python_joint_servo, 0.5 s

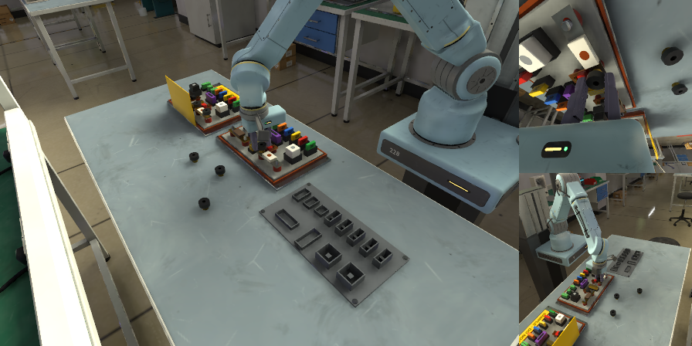R joints 26 39 -2 103 -9 44 59, 520 -235 68, 0 1 -100, 99 -17 0, 26. Torso joints 491. Base. Camera 871 320 533, -41 -64 -65, -81 58 -6
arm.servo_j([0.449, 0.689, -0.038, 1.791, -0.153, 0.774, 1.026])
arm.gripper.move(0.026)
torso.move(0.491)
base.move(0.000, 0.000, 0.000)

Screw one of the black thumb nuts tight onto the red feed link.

arm.servo_j([0.260, 0.709, -0.346, 1.810, 0.155, 0.798, 1.849])
arm.gripper.move(0.000)
